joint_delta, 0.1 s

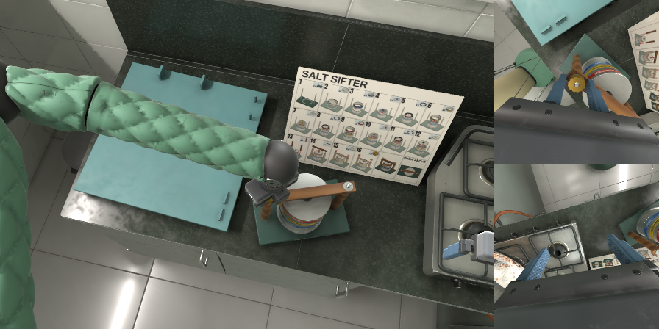R joints 102 82 -102 131 -89 89 -131, 548 -424 304, 0 0 -100, 0 100 0, 110. L joints 99 31 -111 120 89 -72 -45, 613 16 206, 0 0 -100, 74 -68 0, 39. Torso joints 799. Camera 333 3 1088, 37 9 -93, 24 -97 0

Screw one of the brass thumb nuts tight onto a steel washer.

R496500497500495495500500 L491500503498495498766500 T506
